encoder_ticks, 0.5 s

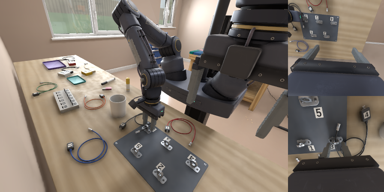R joints -3 63 30 100 -64 52 -105, 425 1 27, 0 0 -100, 1 -100 0, 35. L joints -4 26 0 78 -21 78 9, 514 249 292, 0 0 -100, 0 100 0, 110. Torso joints 541. Base. Camera 751 281 426, -61 -60 -51, -72 69 5
2008,2762,2388,3190,1316,2637,853,35,2002,2347,2050,2933,1814,2938,2149,110,541,0,0,2048

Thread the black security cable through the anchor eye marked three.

2011,2785,2379,3128,1335,2650,859,35,2002,2347,2050,2933,1814,2938,2149,110,541,0,0,2048
